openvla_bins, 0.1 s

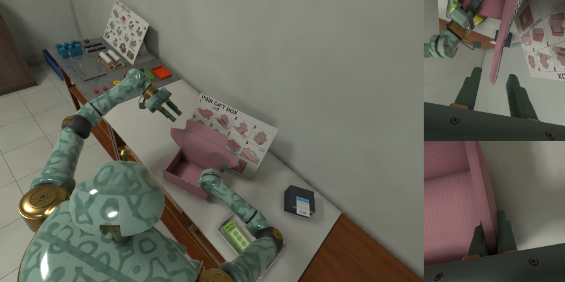R 3 213 1046, 3 31 95, 89 42 -16, 9. L -152 -106 946, 72 67 19, 43 -64 64, 36. Base. Camera 981, 17 -62 -76

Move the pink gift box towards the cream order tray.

129 129 132 128 127 128 0 129 129 132 128 127 127 83 128 128 128
